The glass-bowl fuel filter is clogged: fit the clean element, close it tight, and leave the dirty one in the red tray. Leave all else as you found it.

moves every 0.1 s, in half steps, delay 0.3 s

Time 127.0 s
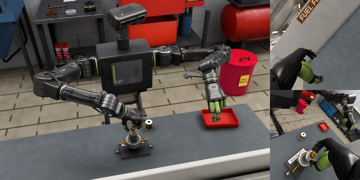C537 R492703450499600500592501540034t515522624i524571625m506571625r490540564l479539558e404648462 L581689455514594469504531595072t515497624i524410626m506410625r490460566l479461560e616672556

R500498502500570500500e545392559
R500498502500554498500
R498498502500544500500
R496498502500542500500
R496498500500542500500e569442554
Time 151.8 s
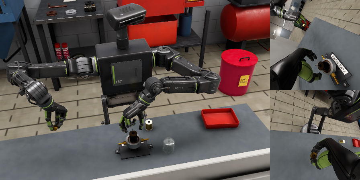C537 R406698450491594467543534584017t515530624i524562625m507562625r490543556l478542551e359656500 L493704452504595469599500514052t515487624i524420625m506420625r490460566l478461560e584673493

L502508502
L500518502t500495500i500505500m500505500
L498532502
L500540502t500495500i500505500
L500538504t500496500i500505500m501505500
L502524502t500496500i500505500m501505500
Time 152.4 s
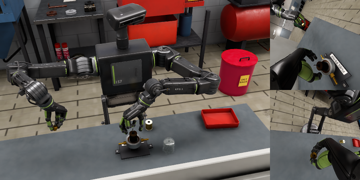C537 R406698450491594467543534584017t515530624i524562625m507562625r490543556l478542551e359656500 L493707452504595469599500514048t515485625i524422625m506422625r490460566l478461560e585675493

L502510502t500496500i500505500m500505500
Lt500496500i500505500m500505500
Lt500496500i500505500m500505500
Lt499500500i500505500m500505500
Lt500493499i500503499m500503499r500500499l501500499
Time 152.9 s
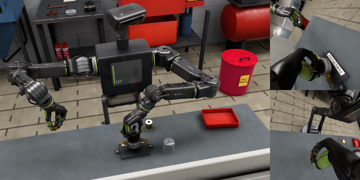C537 R406698450491594467543534584017t515530624i524562625m507562625r490543556l478542551e359656500 L492714452504595469599500514034t515478625i524430625m506430625r490460566l478461560e585679494

Lt501480494i499509497m499508496r500500497l501500497
Lt503468489i498514495m499513494
Lt503466488i498516495m499515494r500500497
Li498518495m500516494r500500497l501500497
hold
Rt502518494 Lt504467488r500500497
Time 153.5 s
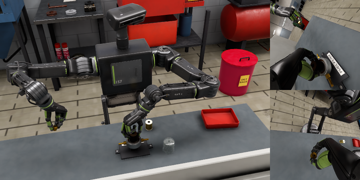C537 R406698450491594467543534584017t515530624i524562625m507562625r490543556l478542551e359656500 L493714452504595469599500514028t515475624i524432625m506432625r490460564l479461558e585679494

Lr500500497l500500498
hold
Lr500499497l500500498
L500496504
L500488504
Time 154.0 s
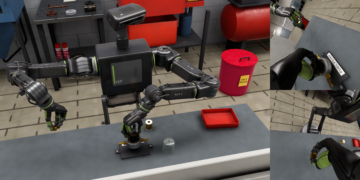C537 R406698450491594467543534584017t515530624i524562625m507562625r490543556l478542551e359656500 L492714452504595469599500514028t515476624i525433625m507433625r490460560l479461555e585679494

L502478504t504466487r500499499l500499499
L500466504
L500454502
L500438502r499499499l500499499
L504428504
L510416504502492500500e500450500
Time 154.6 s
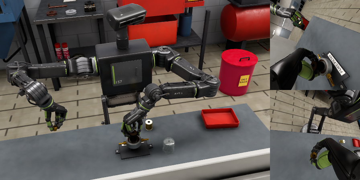C537 R406698450491594467543534584017t515530624i524562625m507562625r490543556l478542551e359656500 L492712452504595470599500514028t516475624i525433626m507432625r490459557l479460552e585678494

L522414507504484502500e506446508
L554442521504478502500e535462531
L587480534504474502500
L601502540502472502500
L603508540502472500500
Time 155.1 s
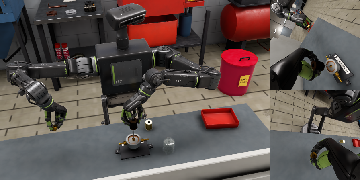C537 R406698450491594467543534584017t515530624i524562625m507562625r490543556l478542551e359656500 L494692452505595471598500519028t516475624i525433626m507432625r490458556l478459551e584666494

L601508540504474500500
L599510540504474500500
L599510538502474500500
L601510538502474500500
L601508540502474500500
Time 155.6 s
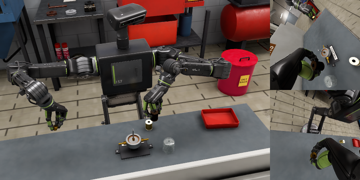C537 R406698450491594467543534584017t515530624i524562625m507562625r490543556l478542551e359656500 L520691462511596475590501543028t516475624i525433626m507432625r490458556l478459551e603667513

L601508540502474498500
L601508540502474498500
L599510540502474498500
L599510538502474498500t505467488i496518494r500499499l500499500
L599508538500474498500
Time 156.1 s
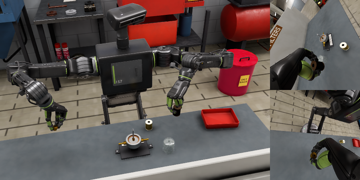C537 R406698450491594467543534584017t515530624i524562625m507562625r490543556l478542551e359656500 L547694473516597479577501564028t516475624i525433626m507432625r490458556l478459551e614670542

L599510538500474498500
L599512538500474498500
L597520538500472496500e478500587
L595528536500470496500e476504579
L587544532498468496500t502467488e474502571
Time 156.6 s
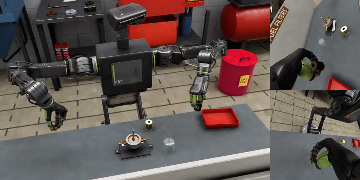C537 R406698451491594467543534584017t515530624i524562625m507562625r490543556l478542551e359656500 L574697483521596485559500580028t517475624i523432626m507433625r490457556l478458551e614671572

L575558528498468496500
L550566519498472496500
L528562511498478496500
L510546504498486496500t501467488
L502526500500492498500
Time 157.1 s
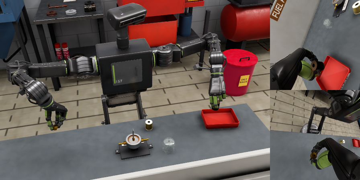C537 R406698451490594467543534584017t515530624i524562625m507562625r490543556l478542551e359656500 L597705492527596490537500593028t518476624i523432626m507433625r490457556l478458551e607670593

L500514500500496498500
L500506500
Lt500474492i499514496m499511496
Lt499476493i499513496m499510496
hold
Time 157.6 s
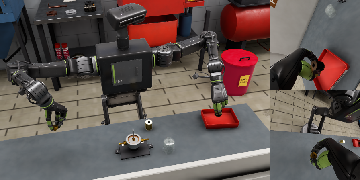C537 R406698451490594467543534584017t515530624i524562625m507562625r490543556l478542551e359656500 L602718494530595493523500597028t517476624i523432626m507433625r490457556l478458551e606669595

hold
hold
hold
Lt503474492m500511496
hold
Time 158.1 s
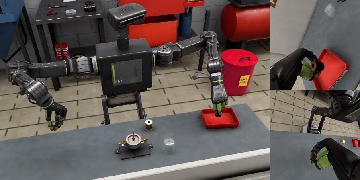C537 R406698451490594467543534584017t515530624i524562625m507562625r490543556l478542551e359656500 L602718494531595493523500597028t514476624i523433625m506433625r490457556l478458551e605669595

L498500498t503473491i499513496m500512495
L496500496t503472491
L498500498i498514496
Lt504471491m499513495
Lt504471490
L498500500t504470489i498515495m499514494
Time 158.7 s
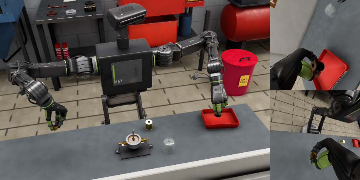C537 R406698451490594467543534584017t515530624i524562625m507562625r490543556l478542551e359656500 L602719494530595493523500597028t514476624i524433625m507433625r490457556l478458551e606669595

L494510502t504469489
L490522504i498516495
L492538504t504469489m500515494
L494546504t504468488i498517494
L496538502t503467488
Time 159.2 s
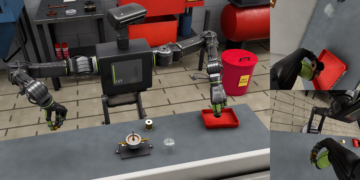C537 R406698451490594467543534584017t515530624i524562625m507562625r490543556l478542551e359656500 L601720494530595493523500597028t515476624i524433625m506433625r490457556l478458551e606669595

L500522500
L500510500
L500506500
hold
hold
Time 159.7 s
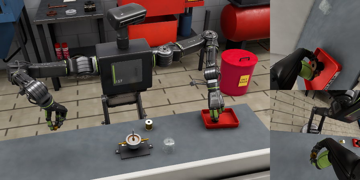C537 R406698451490594467543534584017t515530624i524562625m507562625r490543556l478542551e359656500 L600729495530595493523500597028t515476624i524433625m506433625r490457556l478458551e606668594

hold
L500500500500496500500t502482496i498509498m500508498
L500500500500494500500t499500500i500501500m500501500
Lt500502500i500498500m500498500
L500496500t500503500i500496500m500496500
L500484500500502500500t501509499i500489500m500489500r500501502l500501501
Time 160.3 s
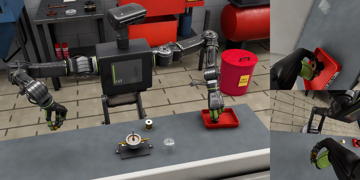C537 R406698451490594467543534584017t515530624i524562625m507562625r490543556l478542551e359656500 L600730495530595493521500598028t515476624i524433625m506433625r490457556l478458551e606668594

L502466498500504500500t501510500i500488500m500488500r500502506l501502504e496506508
L502438498502510502500t500506500i500492500m500493500r500501504l500501503e496508510
L500414500502518504500r500502504l501502505
L498398500502528504500t500499500i499500500r500501505l500500503
L492400500504534506500i499500500m500499500l500500503
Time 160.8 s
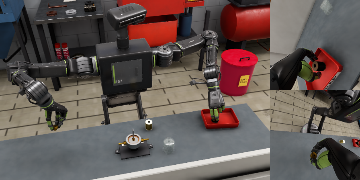C537 R406698451490594467543534584017t515530624i524562625m507562625r490543556l478542551e359656500 L600728495530595493521500598043t515483624i524426625m506425625r490458557l478458552e606668595

L474412497504538506500m500499500r500499503l500500502
L454432495504538506500r500500502
L432454494504536506500
L418470492502536506500r500500501l501500501e519508456
L404484492502538504500e519506450
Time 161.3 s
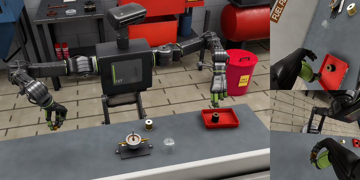C537 R406698451490594467543534584017t515530624i524562625m507562625r490543556l478542551e359656500 L598702494525596488546499589051t515486624i523420625m507420625r490460565l478460558e607669593

L396494490500536504500e519502444
L394498490500536504500l500501501
L394498490500536504500
L392500490500536502500
L392500490498536502500
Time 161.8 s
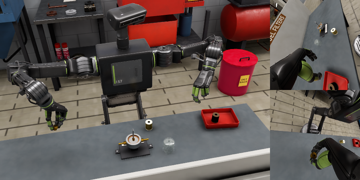C537 R406698451490594467543534584017t515530624i524562625m507562625r490543556l478542551e359656500 L575695492516597483573499568051t515486624i523420625m507420625r490460566l479460559e612671581

L392498490496536502500
L394500492496536502500e496494392
L398506492496536502500
L404512492496536502500
L414522494496536502500
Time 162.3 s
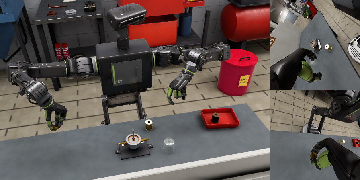C537 R406698451490594467543534584017t515530624i524562625m507562625r490543556l478542551e359656500 L545695489509597478592501539051t515486624i523420625m507420625r490460566l478461560e616671556

L426534496494536500500
L440550497494536500500
Rt503518494i499490496m499492497 L454562499492536500500
L472566501492532500500e487536476
L486564502494528500500e496530492
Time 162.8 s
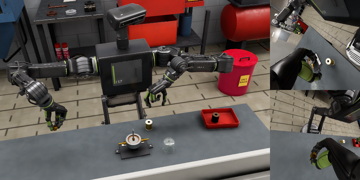C537 R406698450490594467543534584017t515530624i524562625m507562625r490543556l478542551e359656500 L520700487500596473600502506051t515486624i523420625m507420625r490460566l478461560e611672528

L496548504496518500500
L500530504496510500500
Rt501515496i498492498m499494498 L502514502498506500500
Rt500512496i499494498m499495498 L502506502
hold
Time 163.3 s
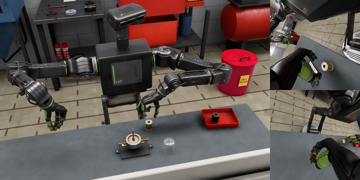C537 R406698450491594467543534584017t516530624i524562625m506562625r490543556l478542551e359656500 L512716486493595469598501479051t515486624i523420625m507420625r490460566l478461560e607680521

Rt500512497i499493498
Rt501512497
hold
hold
hold
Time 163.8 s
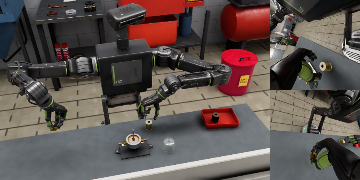C537 R406698450491594467543534584017t516530624i525562625m505562625r490543556l478542551e359656500 L512719486492595469597500476051t515486624i523420625m507420625r490460566l478461560e607682522

hold
L502498504
hold
L502498504
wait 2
L502510502
L504522504t500495500i500505500m500505500
